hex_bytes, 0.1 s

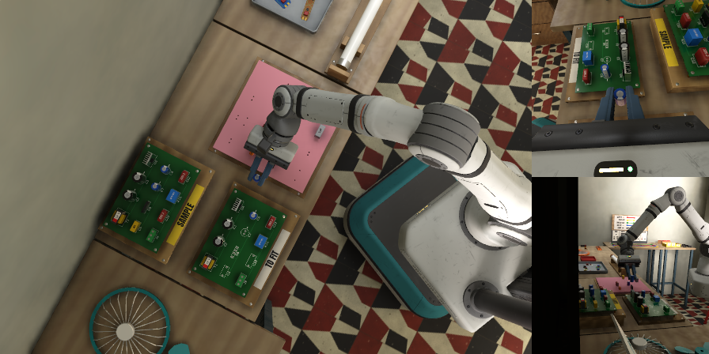R -26 1345 121, -35 64 -68, -89 0 46, 16. Camera 1430, 0 100 9, 100 0 0

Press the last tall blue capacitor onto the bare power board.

8D07BC8BE800800800FF9
